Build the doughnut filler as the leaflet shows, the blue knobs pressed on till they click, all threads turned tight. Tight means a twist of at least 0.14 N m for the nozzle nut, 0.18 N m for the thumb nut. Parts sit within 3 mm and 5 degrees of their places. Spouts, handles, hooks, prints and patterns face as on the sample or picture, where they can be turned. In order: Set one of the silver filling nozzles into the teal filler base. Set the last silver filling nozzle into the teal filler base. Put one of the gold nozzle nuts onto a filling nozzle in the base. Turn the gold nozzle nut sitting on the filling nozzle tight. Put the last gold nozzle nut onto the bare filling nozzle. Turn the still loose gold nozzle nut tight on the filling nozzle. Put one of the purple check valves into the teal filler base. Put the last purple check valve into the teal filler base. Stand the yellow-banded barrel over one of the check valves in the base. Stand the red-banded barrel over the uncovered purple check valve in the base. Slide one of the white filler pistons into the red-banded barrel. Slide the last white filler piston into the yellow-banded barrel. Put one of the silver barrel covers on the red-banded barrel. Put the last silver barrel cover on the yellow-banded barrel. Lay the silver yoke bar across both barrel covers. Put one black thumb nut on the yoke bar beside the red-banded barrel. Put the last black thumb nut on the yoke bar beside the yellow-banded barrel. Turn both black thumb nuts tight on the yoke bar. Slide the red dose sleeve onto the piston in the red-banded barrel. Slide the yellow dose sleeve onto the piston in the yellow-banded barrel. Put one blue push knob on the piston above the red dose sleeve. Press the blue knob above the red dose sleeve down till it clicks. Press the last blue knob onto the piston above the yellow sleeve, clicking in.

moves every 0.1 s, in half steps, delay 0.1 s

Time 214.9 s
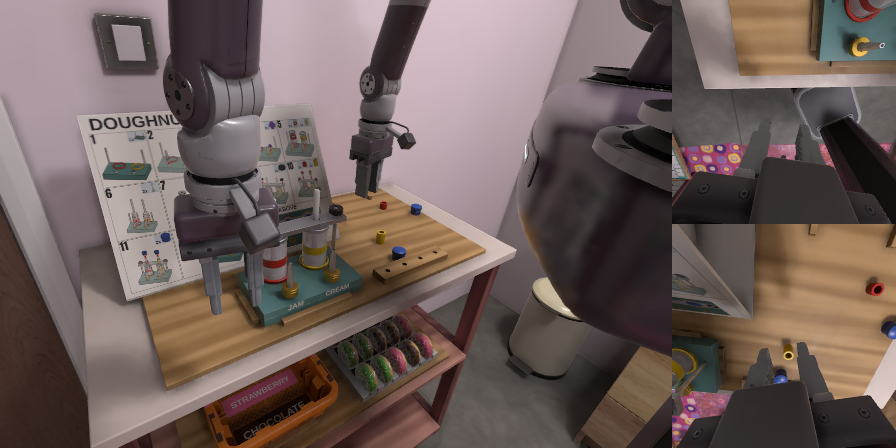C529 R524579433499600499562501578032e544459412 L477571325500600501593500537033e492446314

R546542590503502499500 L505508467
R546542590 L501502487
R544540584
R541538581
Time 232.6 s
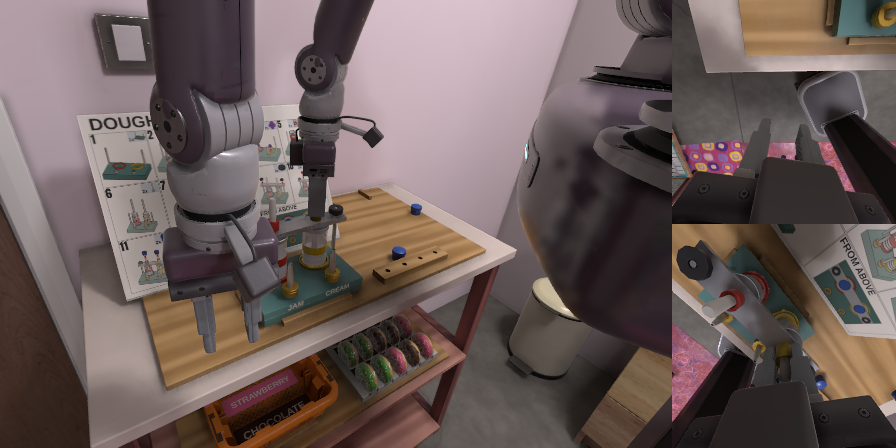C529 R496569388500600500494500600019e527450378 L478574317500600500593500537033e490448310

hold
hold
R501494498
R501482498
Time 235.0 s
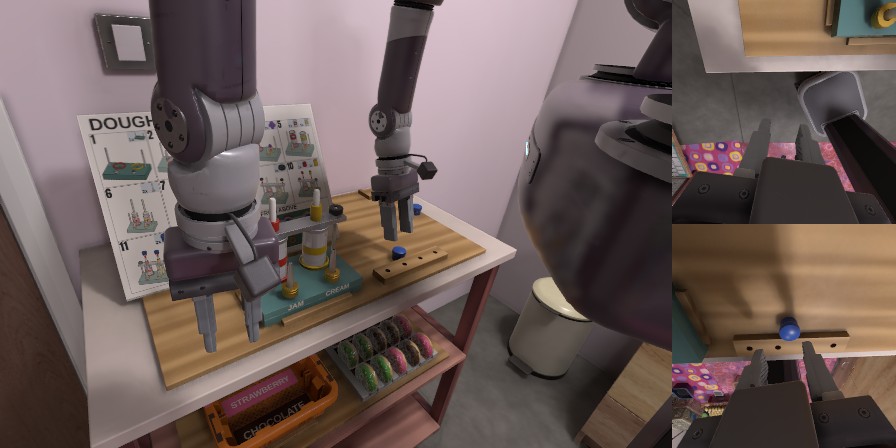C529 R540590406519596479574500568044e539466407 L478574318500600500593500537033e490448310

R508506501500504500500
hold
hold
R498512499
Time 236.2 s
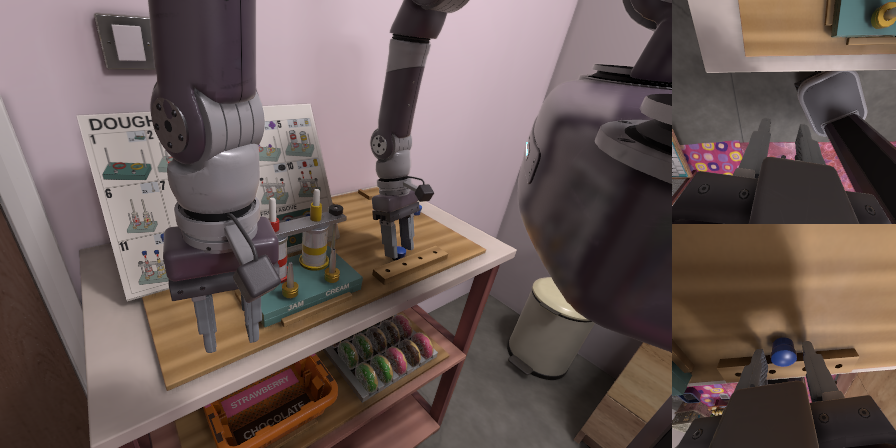C529 R541601407519596478576500565044e540478410 L478574318500600500593500537033e490448310

R501498498500500500460
R501498498500500500460
R501498498500500500490
R501496498500500500490
R501482498500500500490
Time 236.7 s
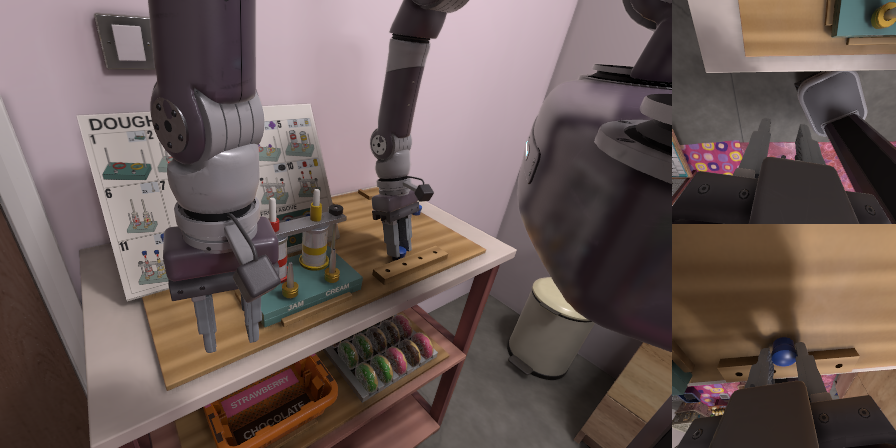C529 R541601407519596478576500565029e540477410 L478574318500600500593500537033e490448310

R499464497
R488444493500504500500
R471432485500508500500
R455426478500510500500
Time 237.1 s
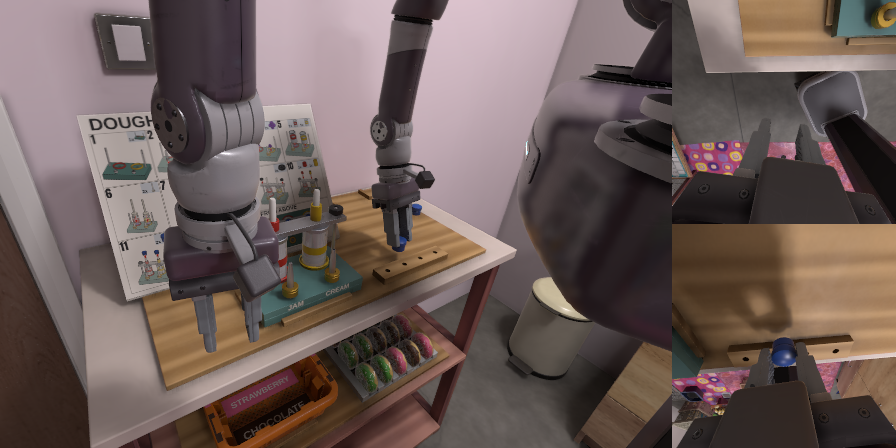C529 R538590405518596478578500563029e539467408 L478574318500600500593500537033e490448310

R445422472500514500500
R437422468498516499500
R436422468498516499500
R436424468498516499500
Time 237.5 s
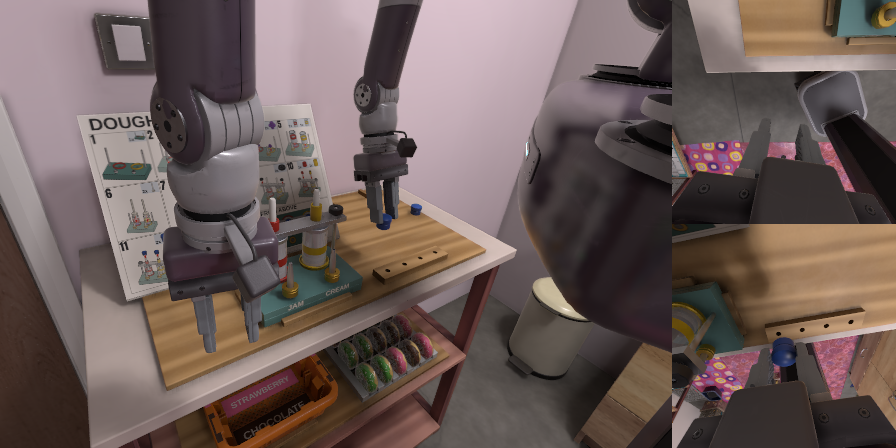C529 R527576400516596477583499556029e537457401 L478574318500600500593500537033e490448310

R436424468497518501500
R433426469497518501500
R429428467499518502500
R426436464500520500500
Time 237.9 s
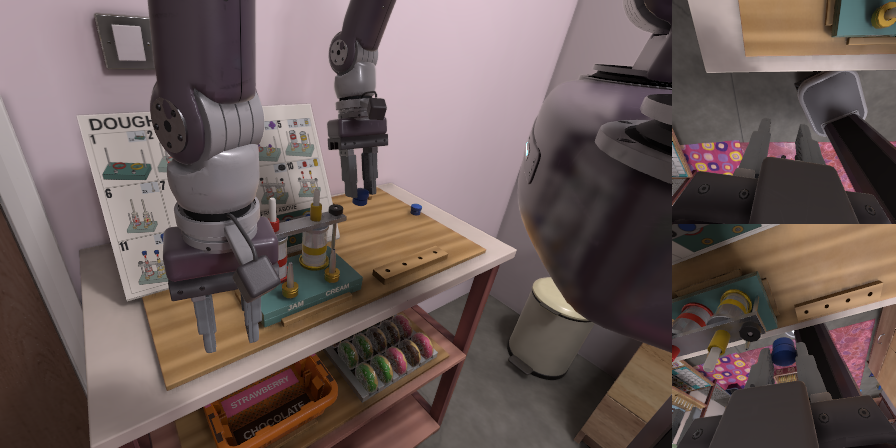C529 R514561393513596475589500545029e535445393 L478574317500600500593500537033e490448310

R421442461498520499500
R415454459497522501500
R410466457499522502500
R410476457499524502500
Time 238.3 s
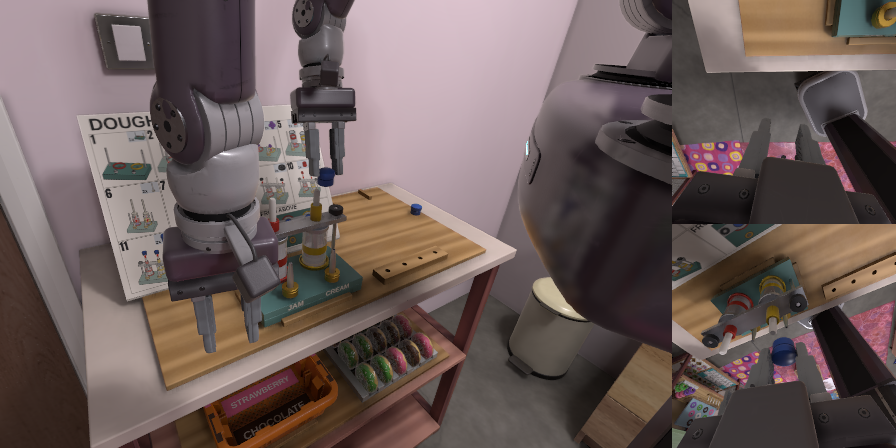C529 R497550385509596473595500531029e532440385 L478574317500600500593500537033e490448310

R417480460499522502500
R432484466499518502500
R449488476499514502500
R473494486
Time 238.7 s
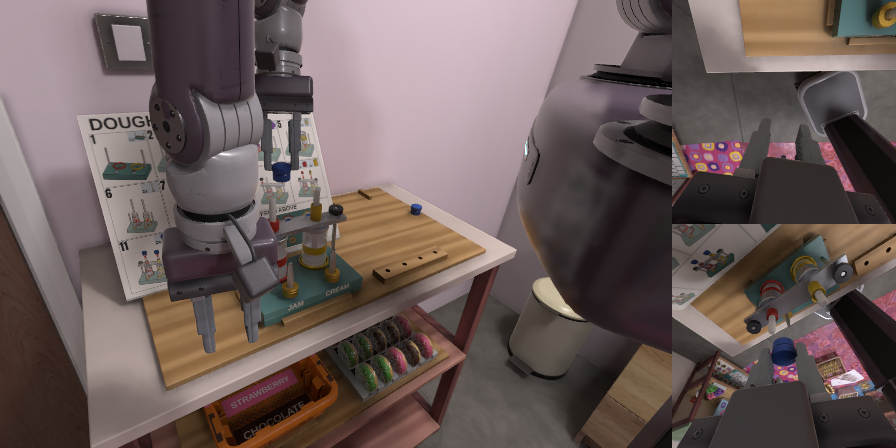C529 R481546377505596472599500517029e527443379 L478574317500600500593500537033e490448310

R491496496
hold
hold
hold
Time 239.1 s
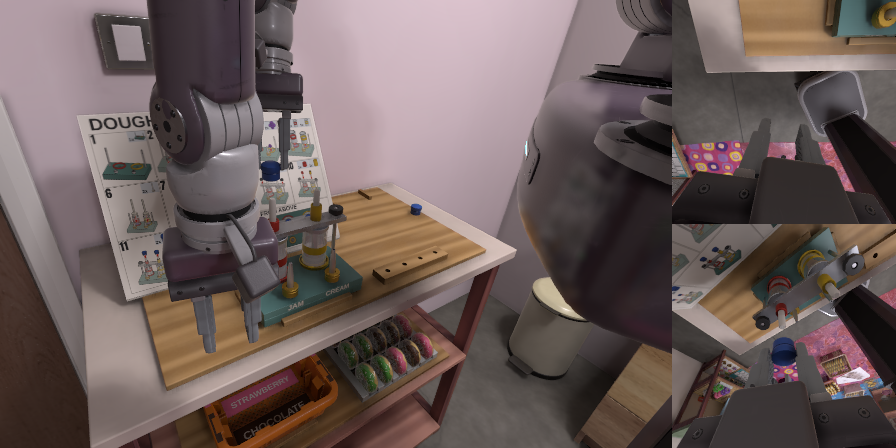C529 R478545376504596471599500515029e525444378 L478574317500600500593500537033e490448310

hold
hold
R504500500
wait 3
R502514501
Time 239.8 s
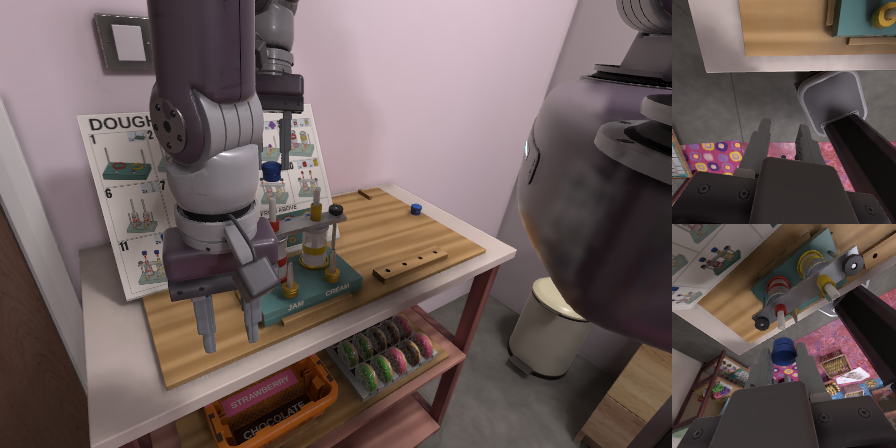C529 R478546376504596471599500515029e526444378 L478574317500600500593500537033e490448310

R502530501
R502536501
R502532501
R504526500
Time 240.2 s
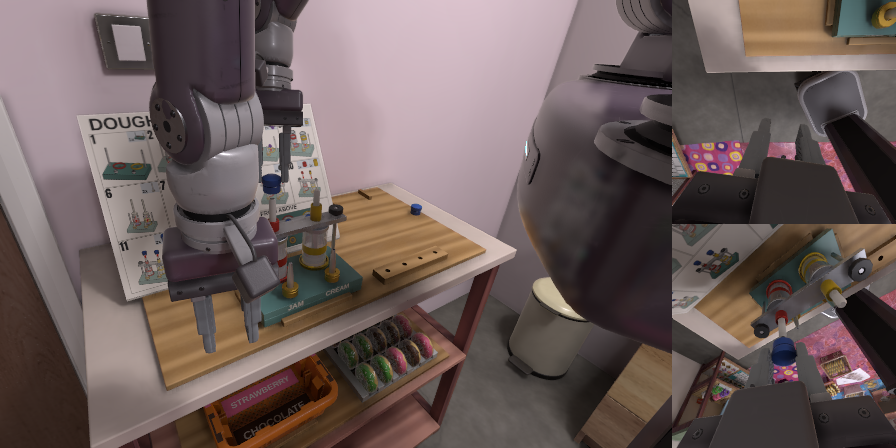C529 R478553376504596471599500515029e523449379 L478574317500600500593500537033e490448310

R504522500
R503518499
R502516501
R502510501
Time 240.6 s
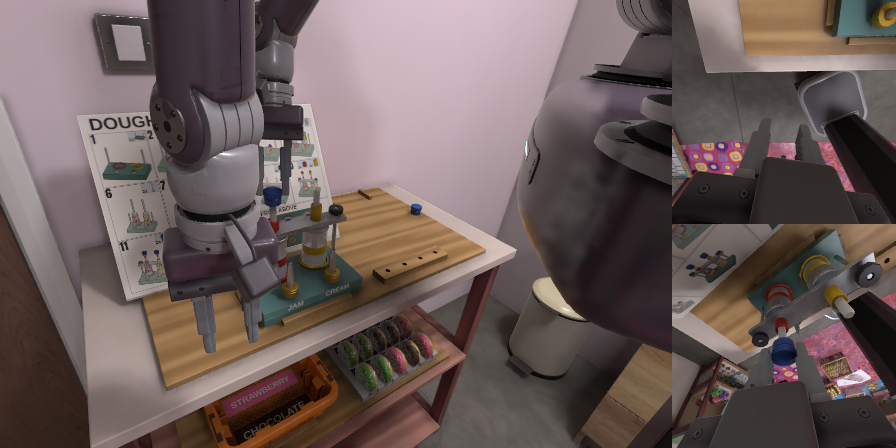C529 R478557376504596471599500515029e522452379 L478574317500600500593500537033e490448310

hold
R503504499
hold
R503504499500502500510
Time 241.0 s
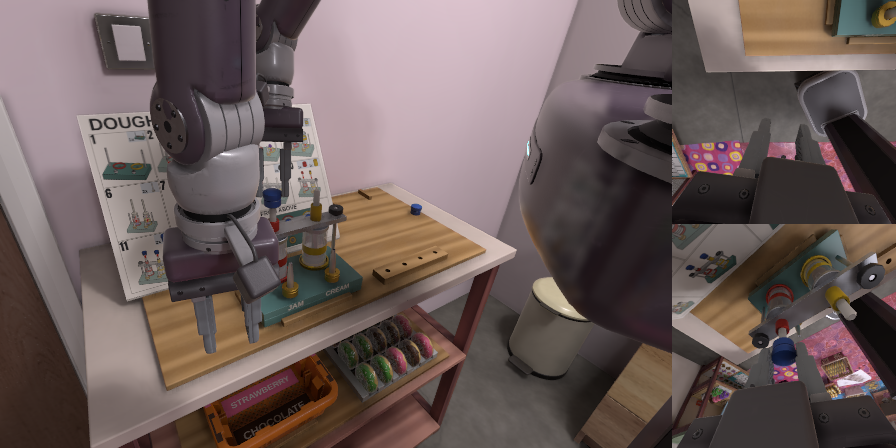C529 R478557376504596471599500515029e522452380 L478574317500600500593500537033e490448310

R503504499500502500508
hold
hold
R503496499502498501500
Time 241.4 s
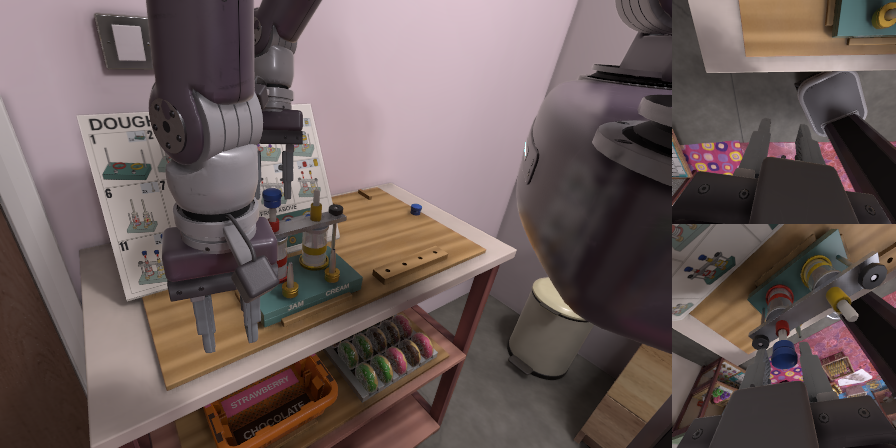C529 R478558376504596471599500514037e522453379 L478574317500600500593500537033e490448310

R503498499512498503500
R502498501523500503500
R504500502527500503500
R503498499527500503500
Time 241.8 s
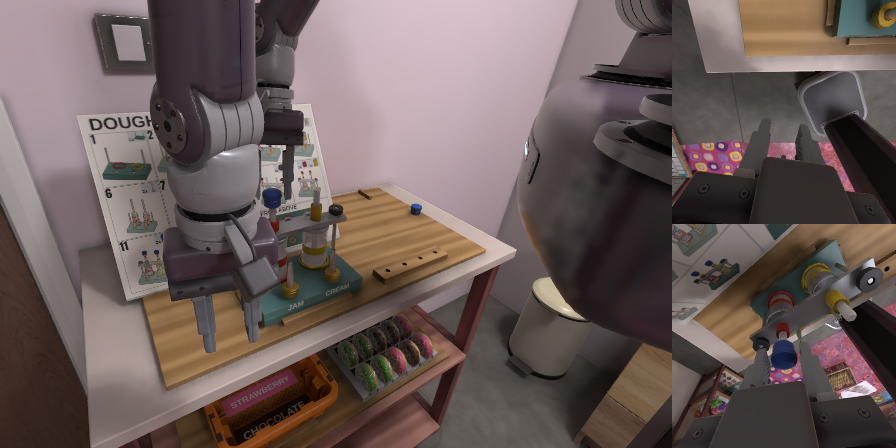C529 R478558376502598481599500515037e522451377 L478574317500600500593500537033e490448310

R503498499527500503500
R502498501524500504500
R502498501516500503500
hold
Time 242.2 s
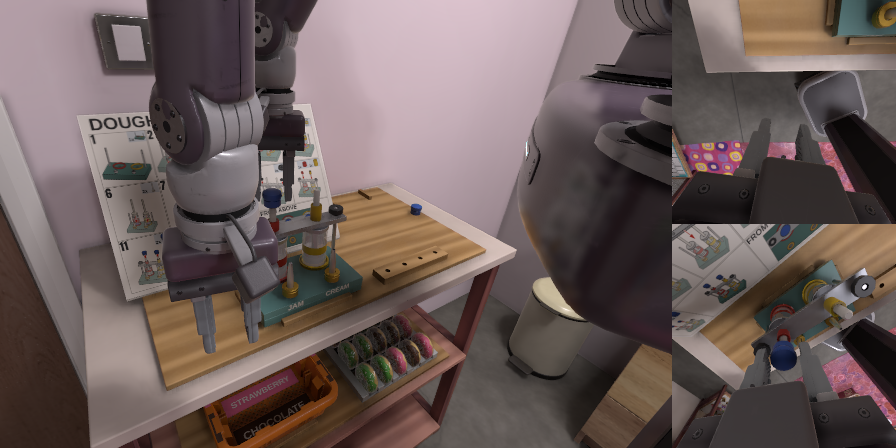C529 R478558376500600500599500515037e523447370 L478574317500600500593500537033e490448310

hold
hold
R504498502500500500463
hold
R503498499
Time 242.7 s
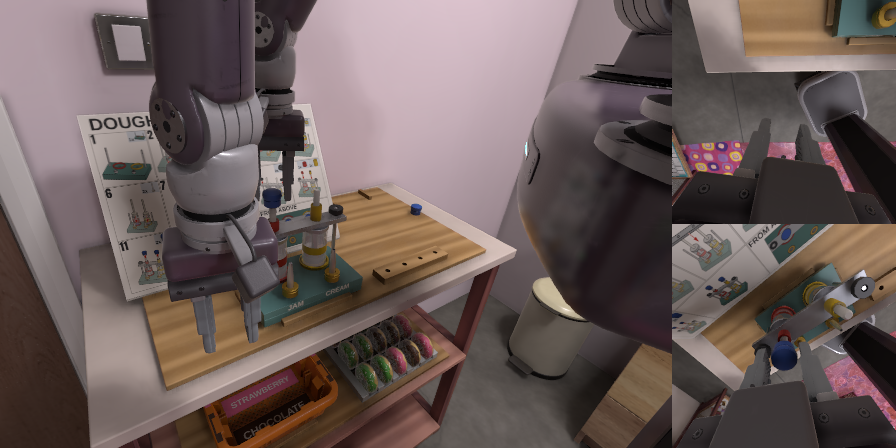C529 R478558376500600500599500515030e523447369 L478574317500600500593500537033e490448310

hold
R503500499
R502502501
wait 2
R504508500
R506514501
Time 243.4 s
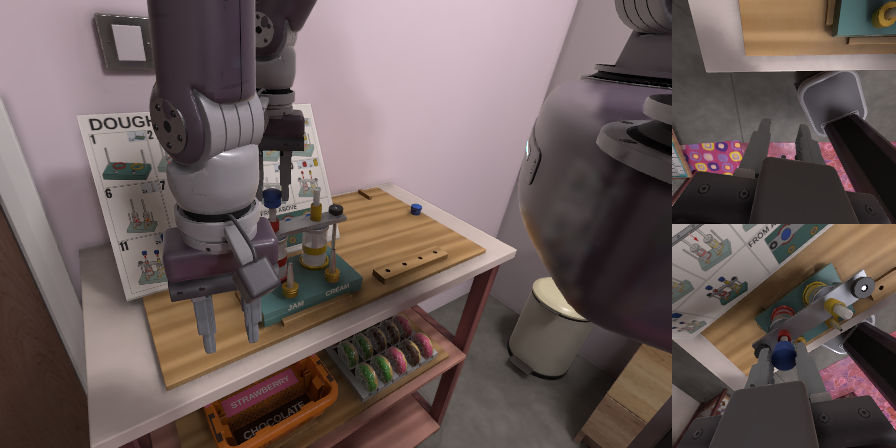C529 R478558376500600500599500515029e523447369 L478574317500600500593500537033e490448310

R507518499
R507524499
R509528500
R509532500
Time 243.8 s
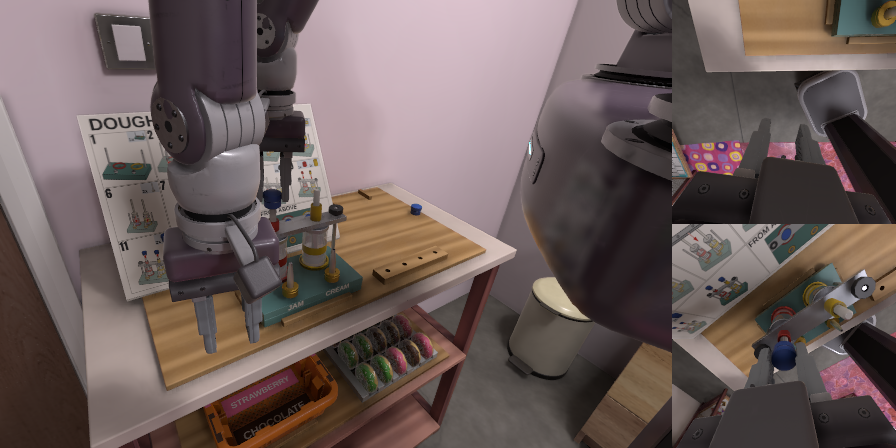C529 R478558376499600501599501515029e522448369 L478574317500600500593500537033e490448310

R511534500
hold
hold
R506514501
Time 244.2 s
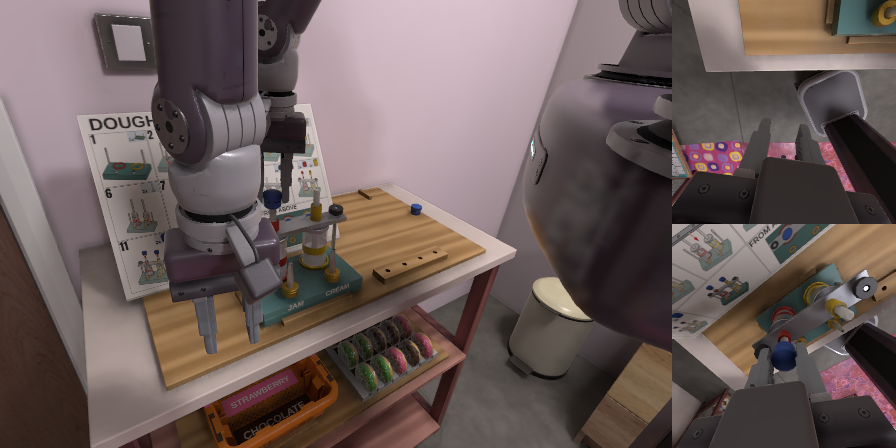C529 R478558376498600501599502515029e523448370 L478574317499600500593500537033e490448310

R504500500499500497510
R502496501
hold
hold
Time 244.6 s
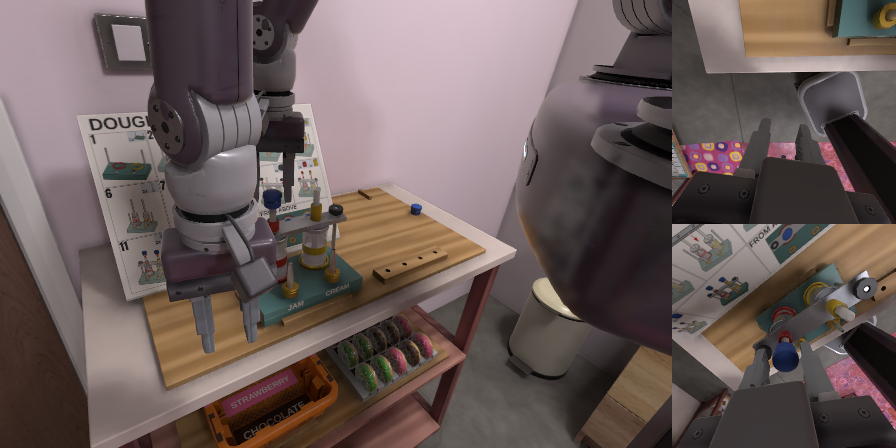C529 R478558376499600500599501515039e523448370 L477574318500600500593500537033e490448310

R505494498
R503482499
R504470502
R516464513
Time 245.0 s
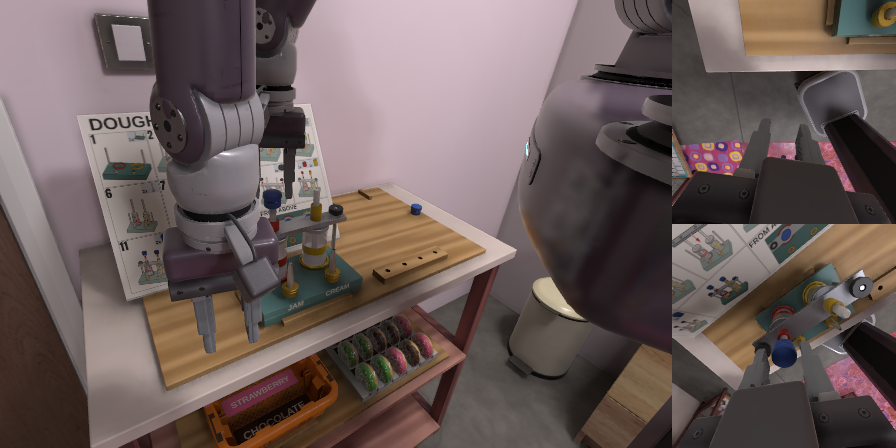C529 R478555376499600500599501515039e524445369 L478574317500600500593500537033e490448310

R533468530500498500500
R554486552
R571506568501498498505
R577522573501496498500
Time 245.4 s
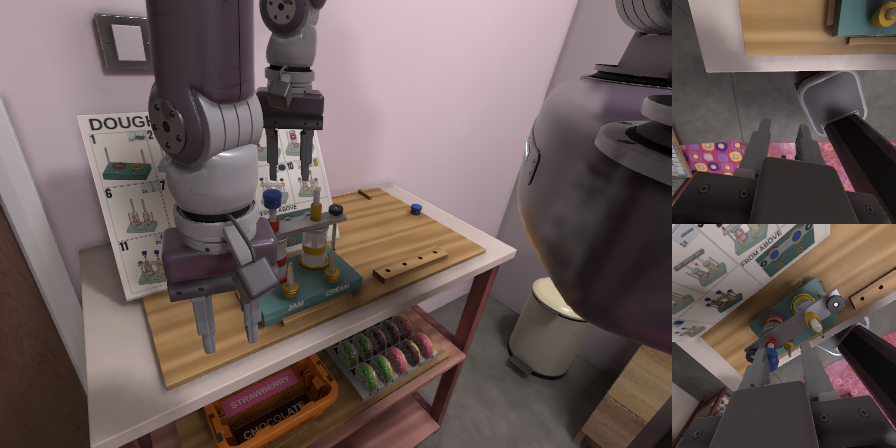C529 R488552386499600500599500516044e529439376 L478574317500600500593500537033e490448310

R577532575
R576538572500498500500
R577540573500498500500
R577540575500496500500
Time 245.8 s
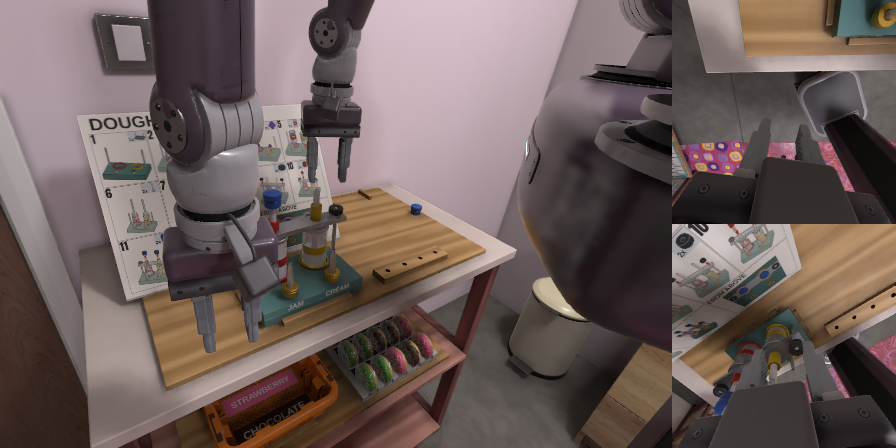C529 R503560402499600500598501518044e534441388 L478574317500600500593500537033e490448310

R577540573501496498500
R576538572503496499500
R576540572
R575538574502498501500
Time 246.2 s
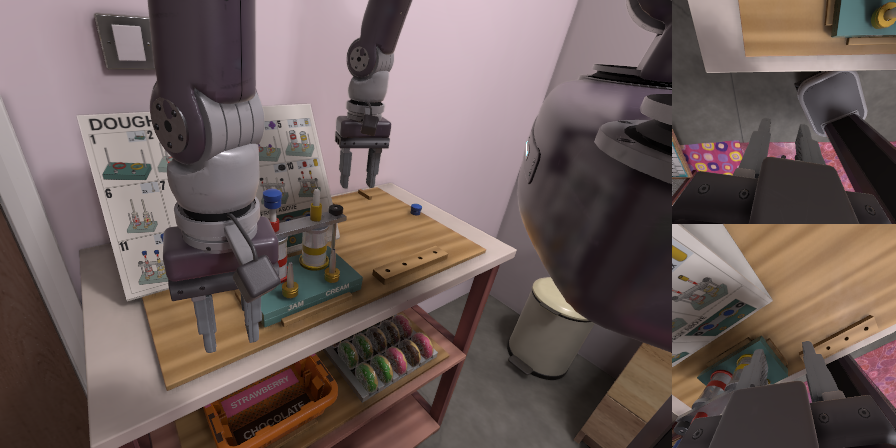C529 R519568418500600500598500521044e540447401 L478574318500600500593500537033e490448310

R576540572501496498500
R577540573
R577540575503498499500
R575538574502498501500
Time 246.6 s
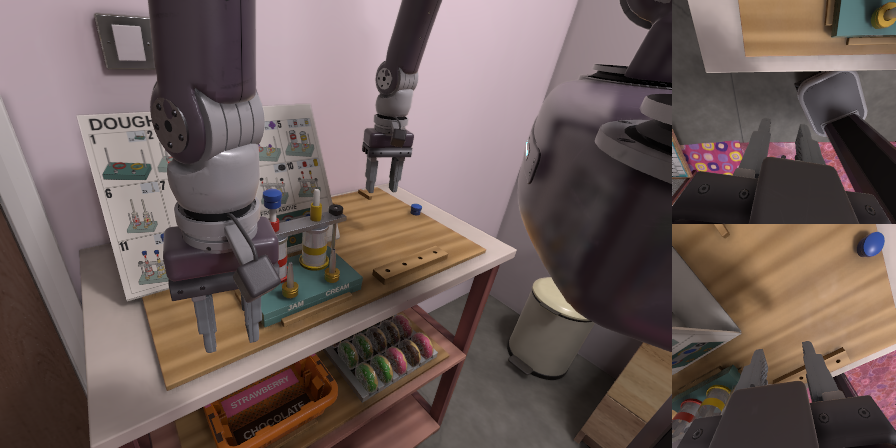C529 R535577434500600500597500523044e550455415 L478574318500600500593500537033e490448310

R574538571502496501500
R576540572503496499500
R575540574
R573538573503498499500
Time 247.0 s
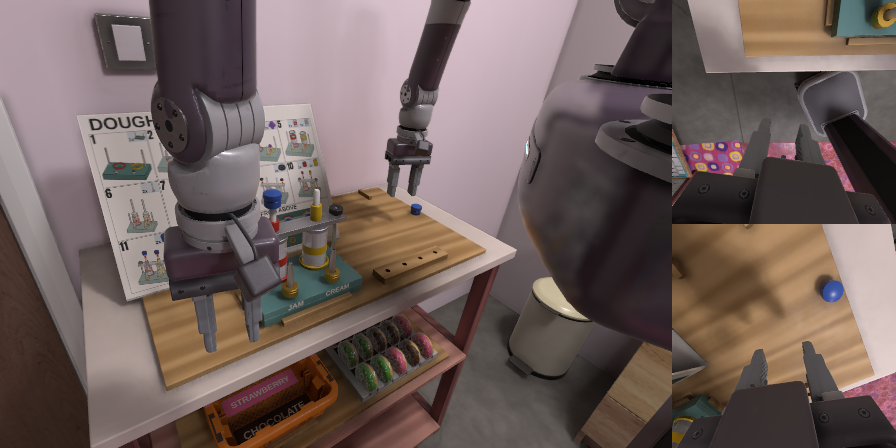C529 R548584448500600500597500525044e559462423 L478574318500600500593500537033e490448310

R571536568503496499500
R559530556
R543522541
R523510523
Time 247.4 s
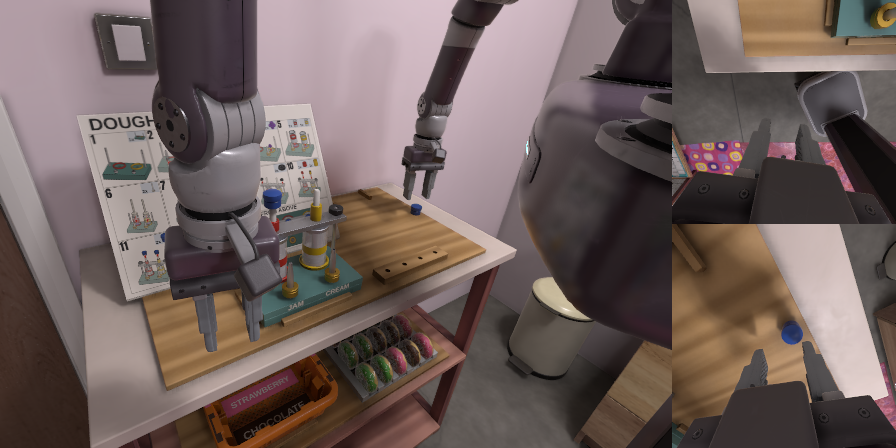C529 R561592461500600500596500527044e570471430 L478574318500600500593500537033e490448310

R508502508
hold
hold
hold
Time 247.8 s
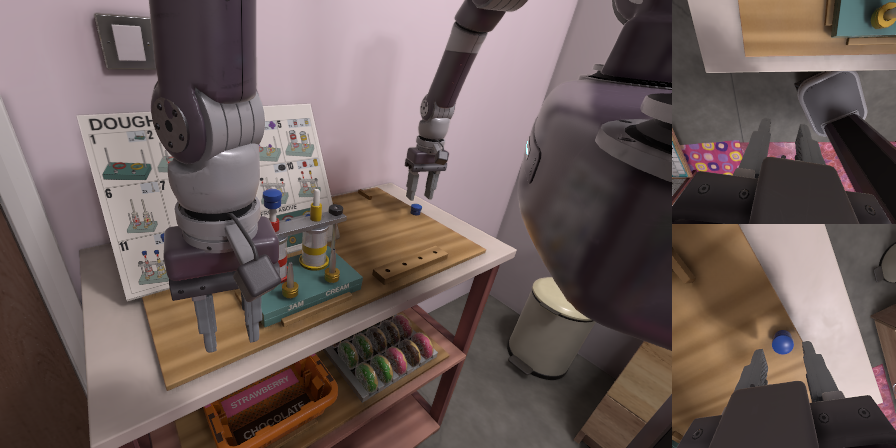C529 R563593463500600501596500526044e572474431 L478574318500600500593500537033e490448310

hold
R499496497
hold
hold
hold
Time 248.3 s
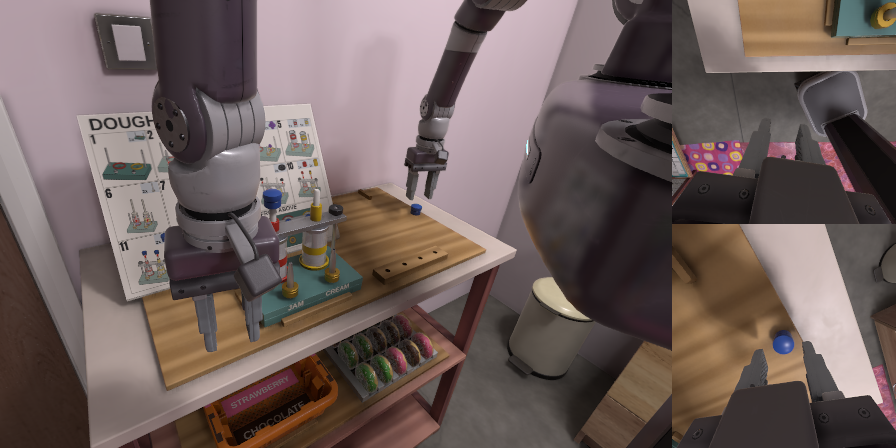C529 R563592463500600501596500527044e572474431 L478574318500600500593500537033e490448310

R500514496500498500500
R500530496
R499538497
R501534498499500502500
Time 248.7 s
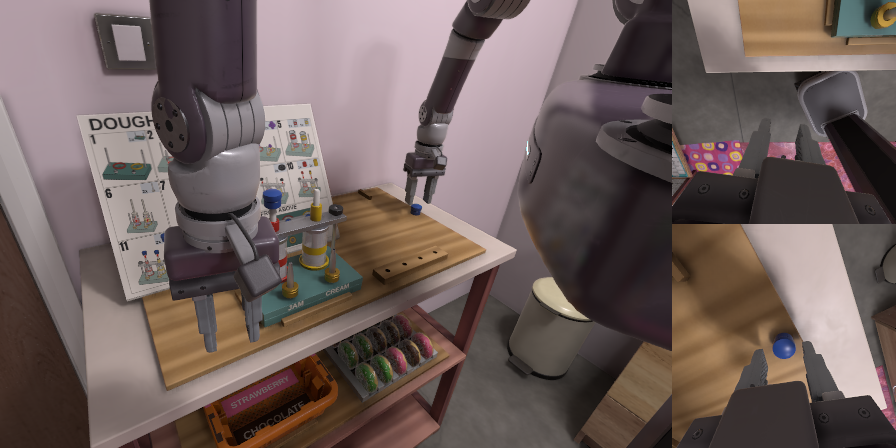C529 R562597463500600501596500527044e572477432 L478574318500600500593500537033e490448310

R501522498
R501508498
hold
hold
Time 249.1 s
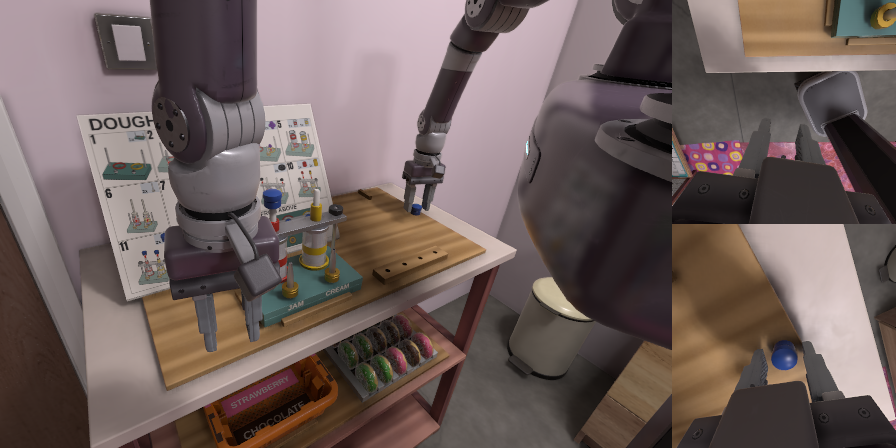C529 R562601463499600500596501527044e572482432 L478574318500600500593500537033e490448310

R501498498500500500460
R501498498500500500460
R501498498500500500467
hold
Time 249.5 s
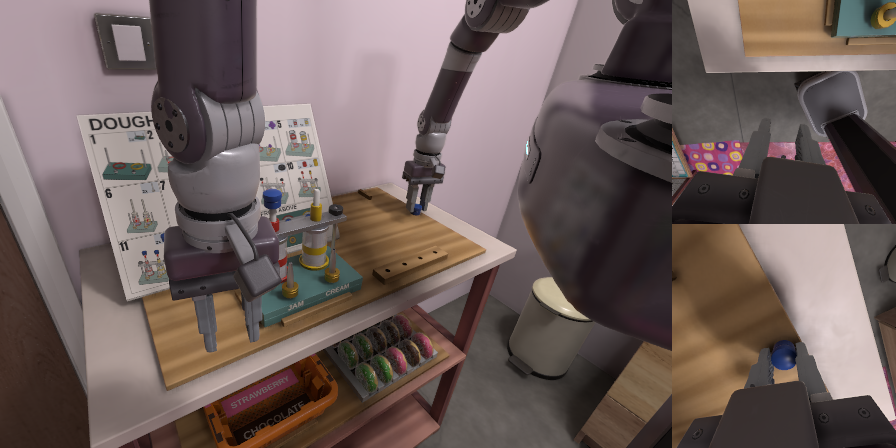C529 R562601463500600500596501527029e572483432 L478574318500600500593500537033e490448310

R499496497
R499484497
R498470495
R486458481500498500500
R472450464500494500500
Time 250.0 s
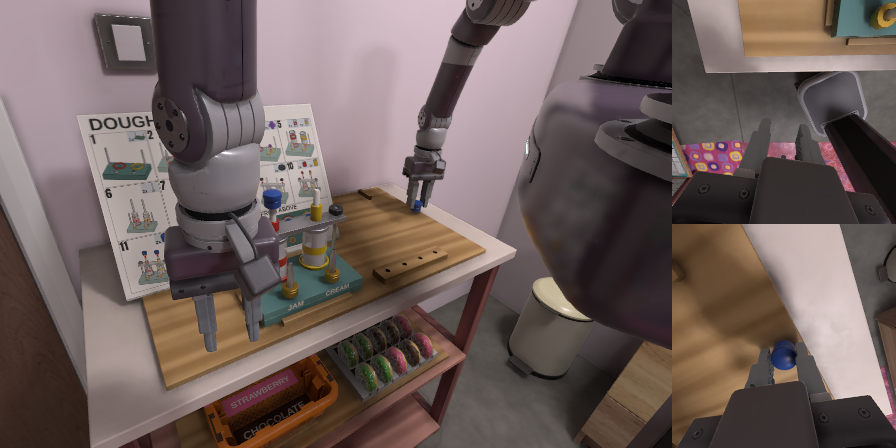C529 R562598463499600500596501527029e572480432 L478574318500600500593500537033e490448310

R456448446500492500500
R442448433500490500500
R437450429498490499500
R436450426498490499500
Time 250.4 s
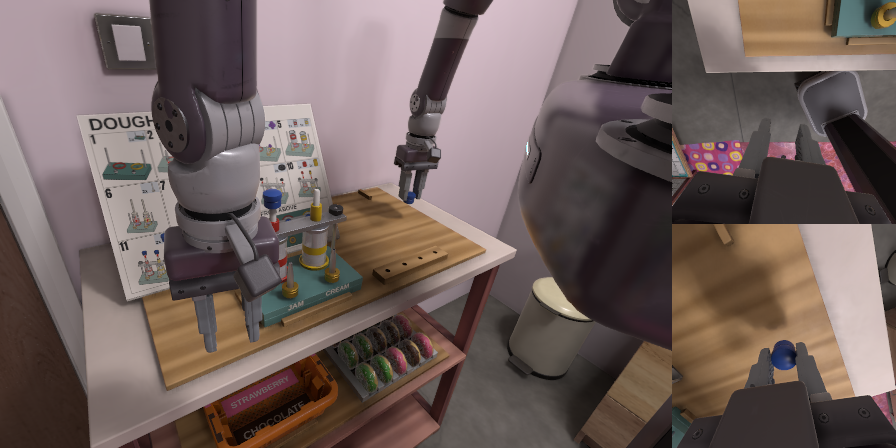C529 R552587451500600501594500533029e564467427 L478574318500600500593500537033e490448310

R438452427497490501500
R436452426497488501500
R436452426499488502500
R436452426500490500500
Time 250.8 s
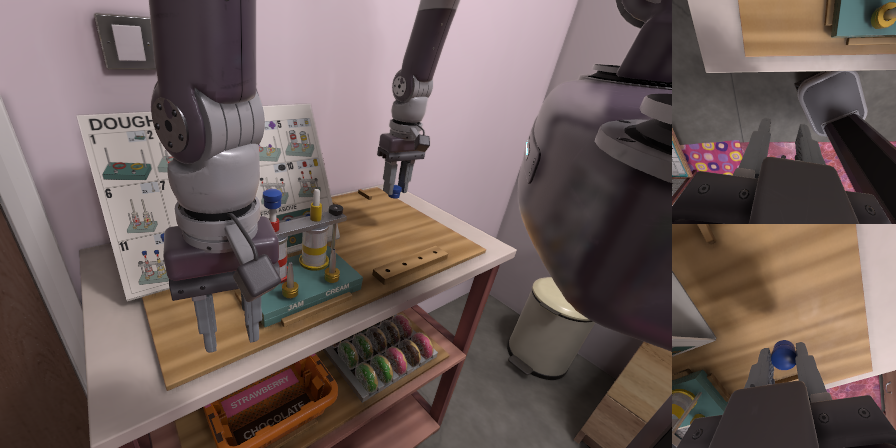C529 R537576434500600501591500542029e552453415 L478574318500600500593500537033e490448310

R437452425498490499500
R438454427497490501500
R436452426497488501500
R436452426497488501500
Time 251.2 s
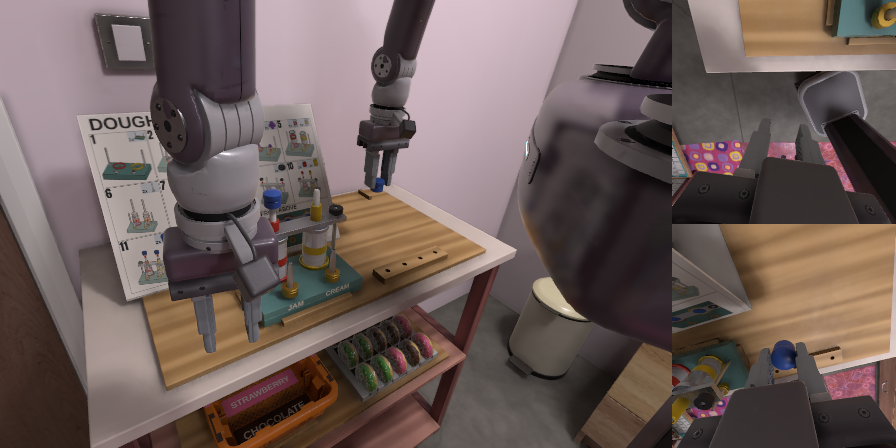C529 R524566419500600501587500549029e543444402 L478574318500600500593500537033e490448310

R435454428498490499500
R435454428500490500500
R435452428499488502500
R436452426497488501500
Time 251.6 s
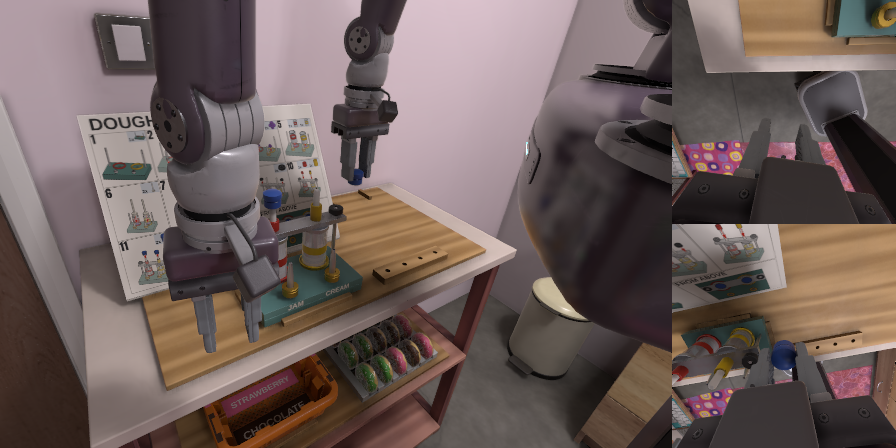C529 R510557404500600501583500556029e538437388 L478574318500600500593500537033e490448310

R437454429497490501500
R441456435498490499500
R452464444498492499500
R464472458499494502500
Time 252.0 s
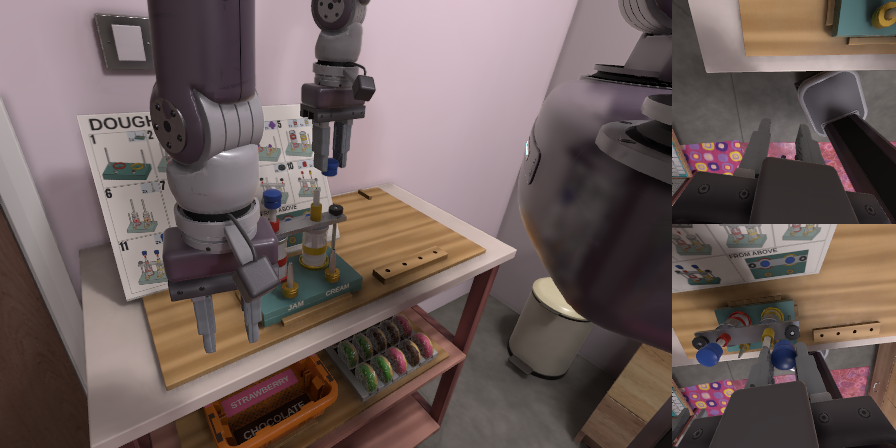C529 R499549391500600501579500561029e536434380 L478574317500600500593500537033e490448310

R481484479
R494494493
hold
hold
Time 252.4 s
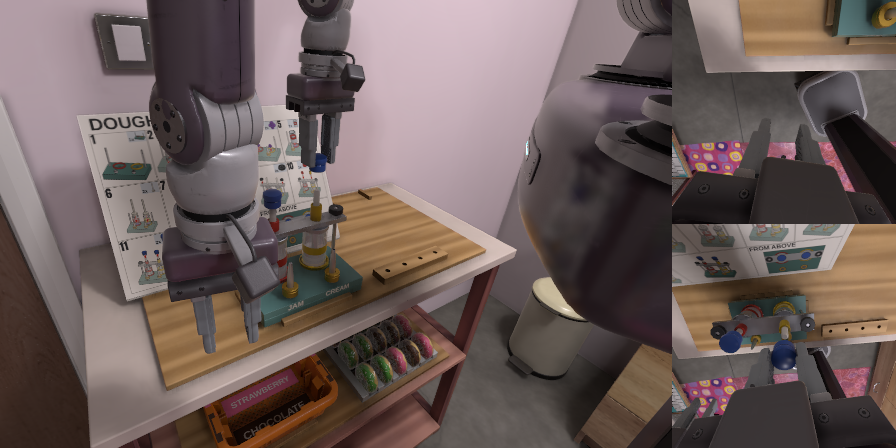C529 R496546387499600500578501562029e535432376 L478574317500600500593500537033e490448310

R503498499
hold
hold
R504498500
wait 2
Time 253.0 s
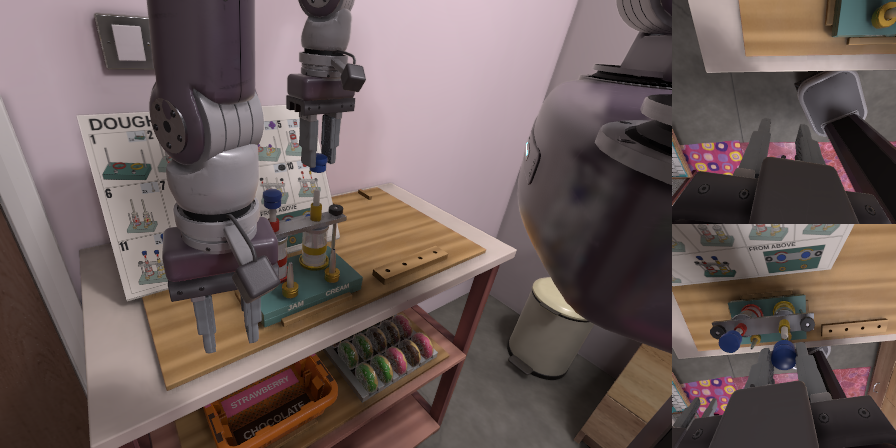C529 R496546387499600500578501562029e535432376 L478574317500600500593500537033e490448310

hold
R502516501
R499532502
R499538502
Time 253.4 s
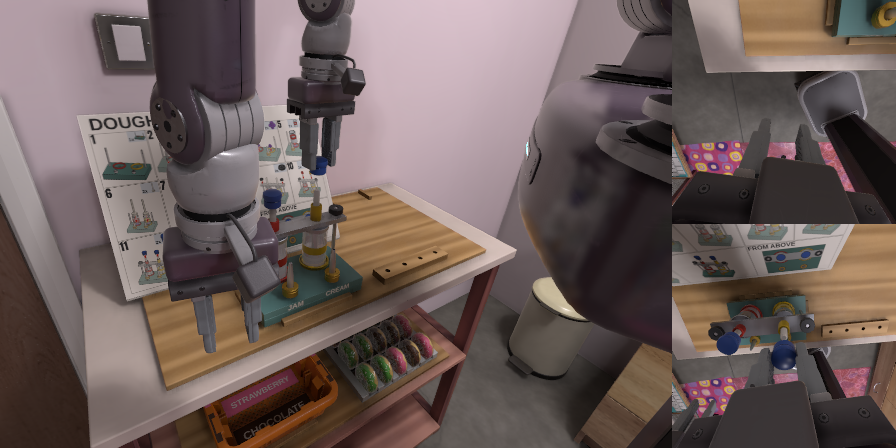C529 R496548387499600500578500562029e535433376 L478574317500600500593500537033e490448310

R502534501500500500500
R503528499
R503522499
R503518499
